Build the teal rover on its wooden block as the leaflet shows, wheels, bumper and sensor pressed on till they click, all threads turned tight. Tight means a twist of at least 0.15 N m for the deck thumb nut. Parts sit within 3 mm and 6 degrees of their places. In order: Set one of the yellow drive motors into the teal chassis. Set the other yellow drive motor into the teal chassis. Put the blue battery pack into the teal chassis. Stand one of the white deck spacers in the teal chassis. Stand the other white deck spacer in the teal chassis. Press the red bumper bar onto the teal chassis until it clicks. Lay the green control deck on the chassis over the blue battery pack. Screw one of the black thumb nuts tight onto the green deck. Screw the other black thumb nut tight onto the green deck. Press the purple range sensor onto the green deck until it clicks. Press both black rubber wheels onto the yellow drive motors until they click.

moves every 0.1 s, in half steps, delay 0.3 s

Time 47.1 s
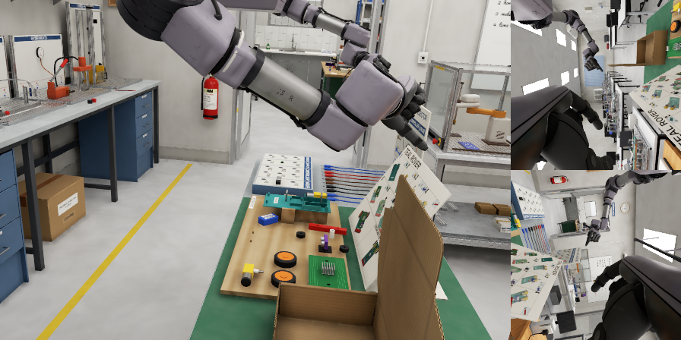C518 R569541451574561529500456590044t515504624i524583626m505543575r489540566l473538560e463487400 L602539594569550448543530585023t515480624i523427626m505457574r489460566l473463559e518478665

R447532533518520524500t500501500i500495499
R447534530519520526500t501515497i499480495m500500497r500500498l500500498
R447538530518520527500t500499500i500499500m500500499r500500499l500499500
R448538527518520527500t499501501m500500501r500500501
R451540525519520526500t499497501r500500501l500500501
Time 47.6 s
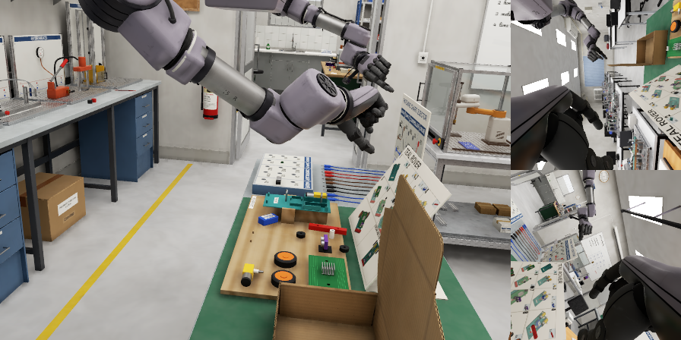C518 R553549461564572526528446580026t515517624i523571625m505543574r489540566l473538560e447492413 L602539594569550448543530585023t515480624i523427626m505457574r489460566l473463559e518478665

R452542523519520526500t500501500m500500501
R451544522519520526500
R451546522519520526500
R452548519519520526500
R456550518519520526500
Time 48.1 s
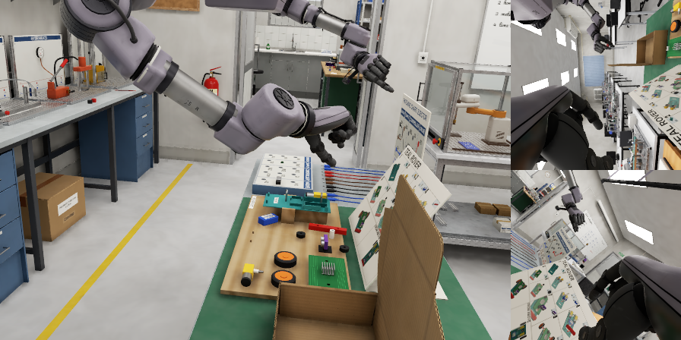C518 R541559467553580528552444564022t515520624i523572625m505543575r489540566l473537560e436496428 L602539594569550448543530585023t515480624i523427626m505457574r489460566l473463559e518478665

R456550515519520526500
R458552514519520526500
R457554513518520527500
R460556510518520524500
R459560508519520526500
